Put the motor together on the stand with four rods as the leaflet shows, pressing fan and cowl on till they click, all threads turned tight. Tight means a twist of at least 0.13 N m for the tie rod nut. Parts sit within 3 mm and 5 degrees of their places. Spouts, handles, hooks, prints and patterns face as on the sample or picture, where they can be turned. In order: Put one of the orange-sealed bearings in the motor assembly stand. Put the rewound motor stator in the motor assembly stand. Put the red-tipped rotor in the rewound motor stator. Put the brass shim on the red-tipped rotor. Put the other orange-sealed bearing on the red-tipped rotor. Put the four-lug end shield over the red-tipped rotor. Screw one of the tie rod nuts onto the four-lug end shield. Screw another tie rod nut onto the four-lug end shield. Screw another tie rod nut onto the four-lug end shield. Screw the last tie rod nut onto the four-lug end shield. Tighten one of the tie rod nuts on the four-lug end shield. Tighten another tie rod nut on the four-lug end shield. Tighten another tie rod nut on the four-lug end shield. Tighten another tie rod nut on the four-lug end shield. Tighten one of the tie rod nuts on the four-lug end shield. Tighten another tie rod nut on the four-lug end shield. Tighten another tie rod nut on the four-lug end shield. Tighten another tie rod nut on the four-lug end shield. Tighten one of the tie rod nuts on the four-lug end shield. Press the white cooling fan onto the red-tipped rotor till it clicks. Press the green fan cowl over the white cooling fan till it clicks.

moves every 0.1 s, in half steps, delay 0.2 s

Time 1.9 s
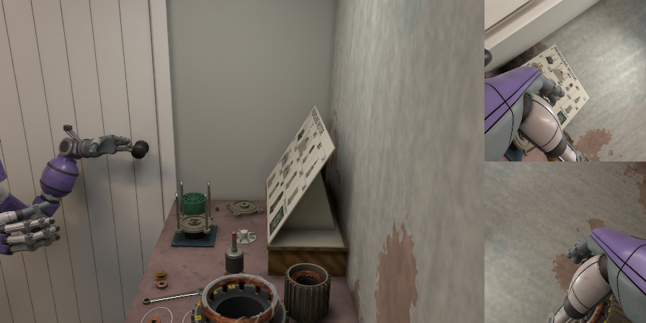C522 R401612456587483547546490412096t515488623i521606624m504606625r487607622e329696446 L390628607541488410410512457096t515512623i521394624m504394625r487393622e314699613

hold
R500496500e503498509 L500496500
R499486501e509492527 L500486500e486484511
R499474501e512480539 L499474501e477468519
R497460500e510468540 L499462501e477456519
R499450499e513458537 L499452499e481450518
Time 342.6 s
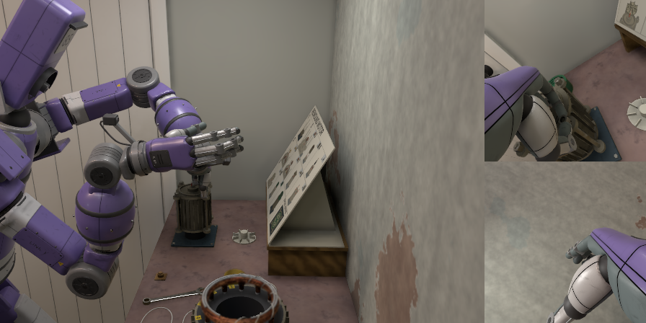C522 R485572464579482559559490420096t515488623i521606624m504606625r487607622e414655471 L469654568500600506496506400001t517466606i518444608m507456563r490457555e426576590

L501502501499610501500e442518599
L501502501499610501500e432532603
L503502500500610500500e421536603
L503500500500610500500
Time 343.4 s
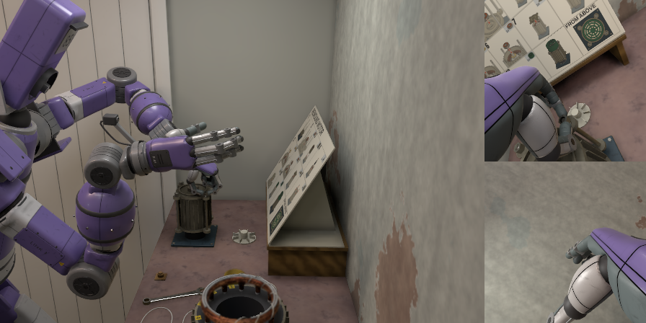C522 R485572464579483559559490420096t515488623i521606624m504606625r487607622e414655471 L470654568505600501400505505001t518466606i518444608m507456563r490457555e400581624

L500500500499560501500
L501500499500556500500t501495498i502508495
Re499500501 L501500499501556499500e501526504
L503500500499556499500e500552508
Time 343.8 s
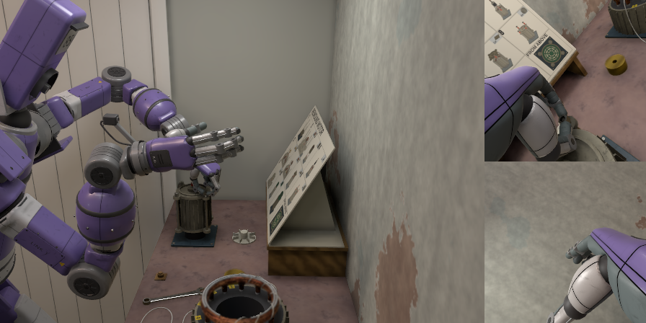C522 R485572464579483559559490419096t515488623i521606624m504606625r487607622e415655471 L470654568504600498415505553001t518466606i518443608m507456563r490457555e395581628

L500500500499560499500e510556502
L500500500500564500500e519556493
L499502499501584501500
L499500499500602500500
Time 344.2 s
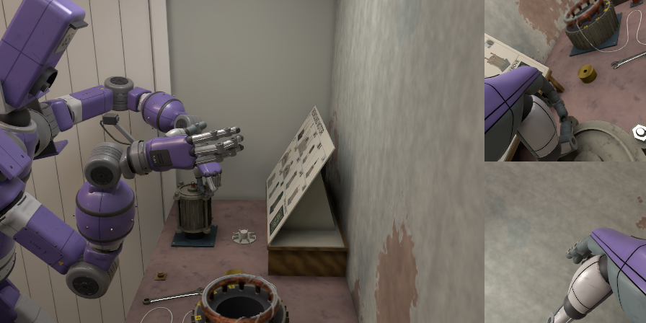C522 R485572464579483559559490420096t515488623i521606624m504606625r487607622e414655472 L471654568504600496445505583002t519466607i519444608m507456563r490457555e396589628

L500500497500608500500
L499500499500608500500e586512422
L499500499500608500500
L497500500503608500500e576496403
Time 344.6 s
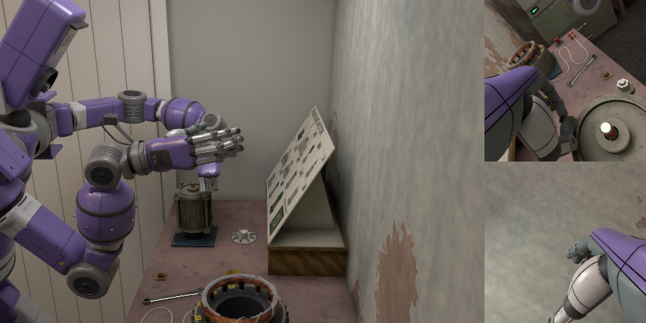C522 R485572464579483559558490419096t515488623i521606624m504606625r487607622e414655472 L470654567500600495515505599001t519466607i519443608m507456563r490457555e408598620

L497500500503608500500
L497500500503608500500e553490402
L496500501503610500500
L497500503503602500500e527474433
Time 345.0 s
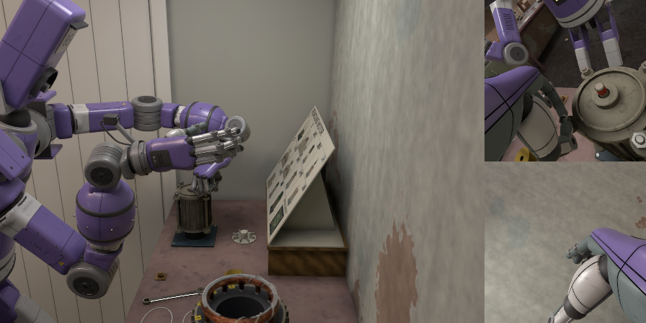C522 R485572464579483559558490419096t515488623i521606624m504606625r487607622e414655472 L469654566496600496582506558001t518466607i519444608m507456563r490457555e424598600

L499498501503584500500e518466452
L500498503503558500500
L500498503501530499500
hold
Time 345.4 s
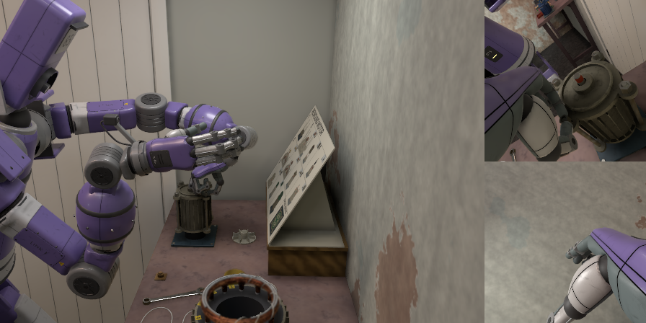C522 R485572464579483559559490419096t515488623i521606624m504606625r487607622e414655472 L469654567494600500600506494002t519466607i519444608m507456563r490457555e430594586

hold
Li501506496
L501498501t500498499i500503498
L501496501500500497500t500501500i500499500
L501494501500500494500e494482508
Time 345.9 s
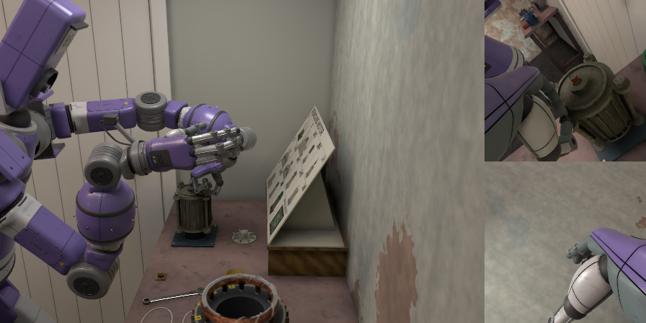C522 R485572464579482559559490420096t515488623i521606624m504606625r487607622e414655472 L469654567495600500599505486002t518467607i519444608m507456563r490457555e430593585

L499494501500500492500t500502500i500499500e497484514
L500496500500496494500t500503500i500498499
L500500500500478497500t500504500i500496499
L501500499500454497500i499495500m500501505r500502504
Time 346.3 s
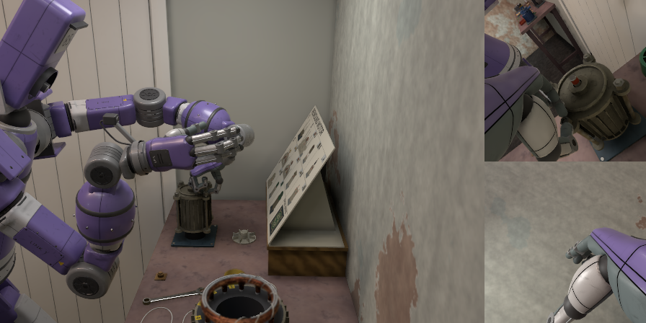C522 R485572464579482559559490420096t515488623i521606624m504606625r487607622e414655472 L469653567499600501599501487004t518468607i519442608m507456563r490457555e429590587

L503502500499426499500t499500500m500500506r500503506e489506529
L501502501499404499500m499500507r500502508
L501500501500396500500i499499500m499500506
L503500500500394500500m500500505r500500504e457496577
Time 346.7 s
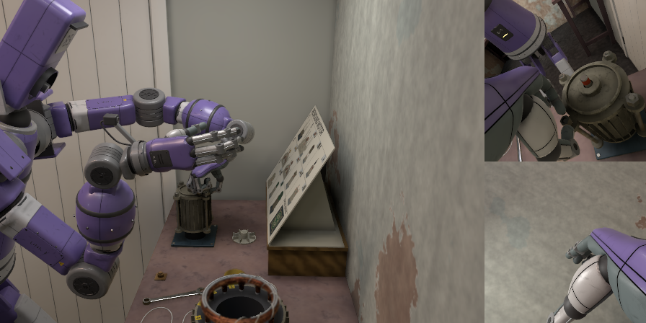C522 R485572464579483559559490420096t515488623i521606624m504606625r487607622e414655472 L469653567501600501596499528009t518471607i518437608m507456568r490459560e428591591

L503500500499392499500m500500502
L501498501499392499500m500500502r500500502e434484587
L501498501497394500500
L501498501497392497500
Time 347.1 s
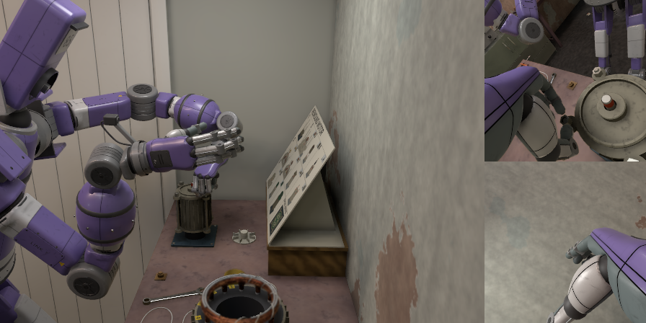C522 R485572464579483559559490420096t515488623i521606624m504606625r487607622e415655472 L470653567500600502548498588009t517470607i518436608m506456573r490459565e419591607

L500500503499396499500e431474560
L500498503499396499500
L499500501499410499500e453454528
L499500501499426499500
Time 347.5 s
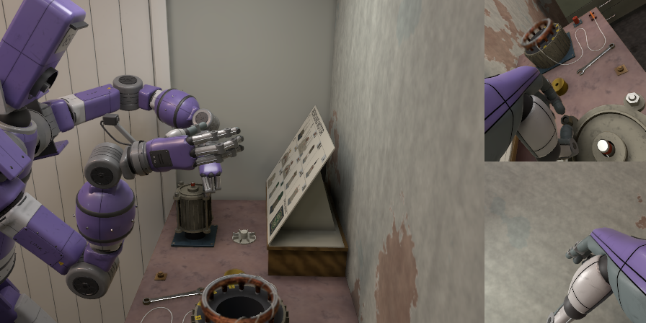C522 R485572464579482559559490420096t515488623i521606624m504606625r487607622e414655472 L470653568499600502471498596009t517470607i518436608m506457574r490459566e405587622

L500500500499434499500
L500500500499438499500
L497498500500442500500e496470493
L497500500500444500500e496504504
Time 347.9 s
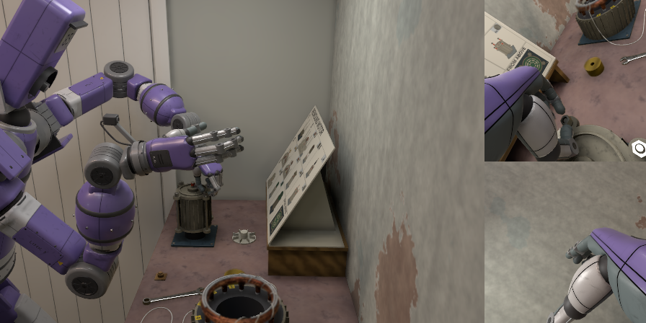C522 R485572464579483559559490420096t515488623i521606624m504606625r487607622e414655472 L470653568500600501425499566009t517470607i518436608m506457574r490459566e398577624

L500502503500442500500e498526510
L500500503500426500500e508546509
L500498503500408497500e526546498
L501498501500396497500
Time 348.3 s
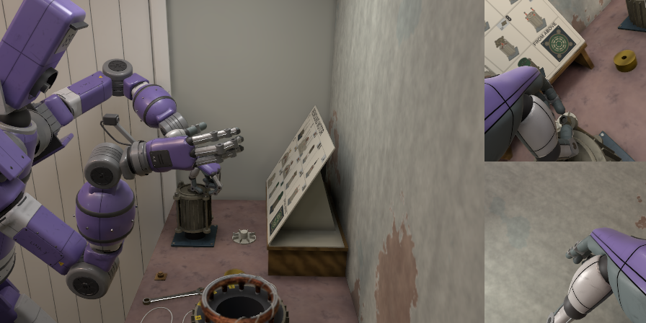C522 R485572464579483559559490420096t515488623i521606624m504606625r487607622e414655472 L470653568499600501404499529009t517470607i518436608m506457574r490459566e397575624

L500498500500392497500
L499500499500392500500e571494435
L497502500500392500500
L497502500501394501500e566492421
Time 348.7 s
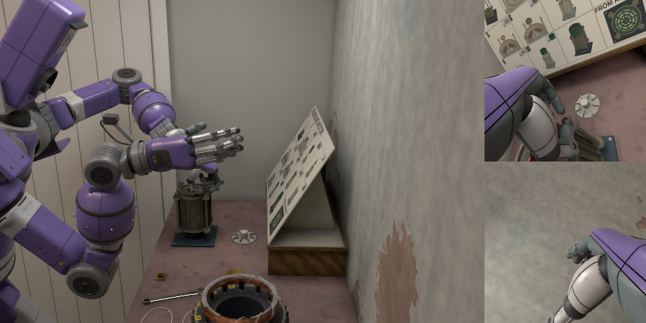C522 R485572464579482559558490419096t515488623i521606624m504606625r487607622e414655472 L469652569500600500411500455009t517470607i518436608m506457574r490459566e406581620

L496502498501392501500e560494418
L499500496501392501500
L499502496501394501500e543512432
L497500497501410501500e530496441
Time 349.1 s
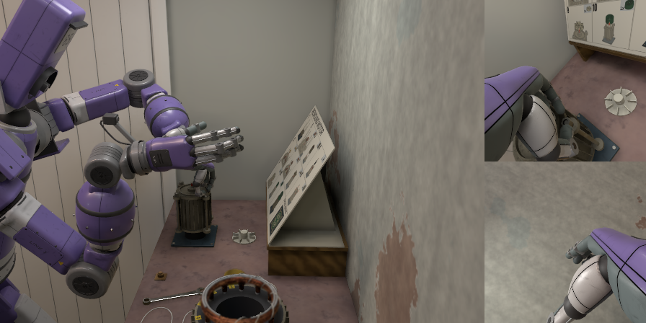C522 R485572464579482559558490419096t515488623i521606624m504606625r487607622e414655472 L469652569501600500469500405009t517470607i518436608m506457574r490459566e419580605

L497498497500432500500e520492457
L499498499500460500500
L500502500500486500500
L500502500500498500500
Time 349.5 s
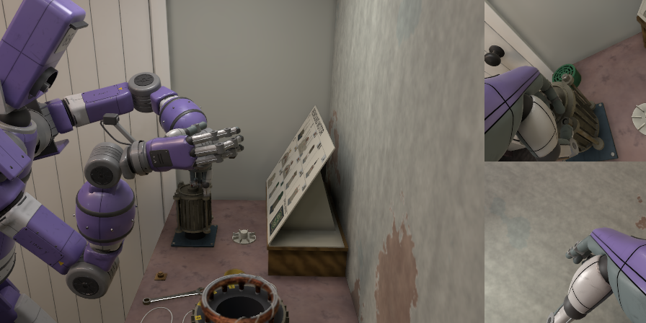C522 R485572464579482559558490419096t515488623i521606624m504606625r487607622e414655472 L469652568500600501528500404009t517470607i518436608m506457574r490459566e426581593

hold
L500500500t500498500i500502500
Lt500495499i501505500
L501502501
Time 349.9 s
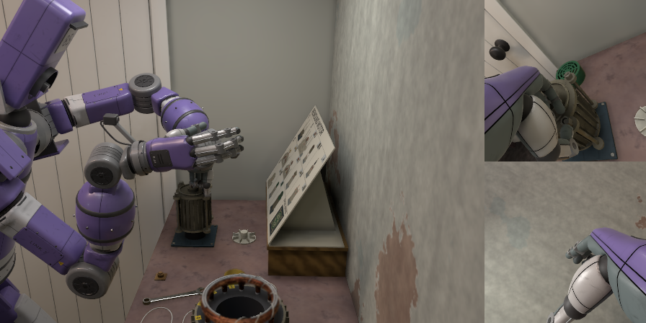C522 R485572464579482559559490420096t515488623i521606624m504606625r487607622e414655472 L469653568500600501531501405009t517470607i518436608m506457574r490459566e426581592

Li501505500
L500504500t500503500i500505500
Lt500503500i500505500
L499504501500502500500t500501500i500501499
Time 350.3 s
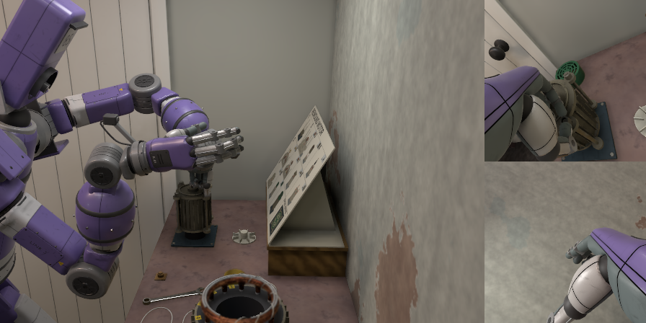C522 R485572464579482559559490419096t515488623i521606624m504606625r487607622e414655472 L469653568500600501531501405003t517467606i519441608m506457574r490459566e426581592

L500504500500518500500t501496499i501503498m500500499r500500499
L501502501500542500500t501492497i501505496m500500497r500500497e491486514
L501500501500570500500t501492497i501506497
L503500503500594500500i501507497m500500497r500500497e472474543
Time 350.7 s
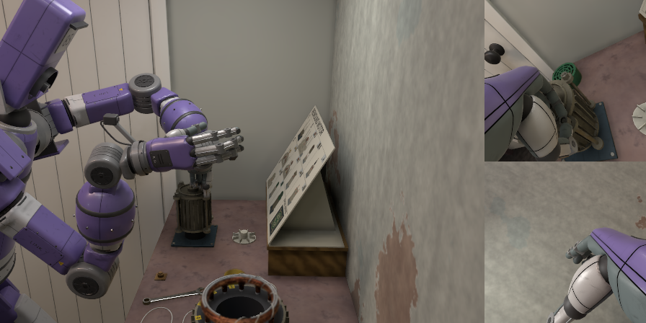C522 R485572464579483559559490420096t515488623i521606624m504606625r487607622e414655472 L469654568500600501522501402002t518468606i519443607m506457574r490459566e426581592

L503500503499606501500t500493497m500500497r500500497
L503500503499608501500m500500497e450480569
L503500503500608500500m500500497r500500497
L503500500500608500500e436512583
